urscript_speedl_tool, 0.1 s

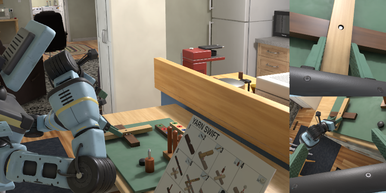R -188 316 1226, 23 50 84, 79 41 -46, 110. L -141 638 1640, 74 61 30, 37 1 -93, 40. Base. Camera 682, -1 28 96, 100 3 0

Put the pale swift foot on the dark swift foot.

speedl(in_tool([0.000, 0.000, 0.000, 0.00, 0.00, 0.00]), a=5) # right
rq_move(0) # right
speedl(in_tool([-0.024, 0.002, 0.014, 0.00, 0.00, 0.00]), a=5) # left
rq_move(253) # left
set_base([0.000, 0.000, 0.00])
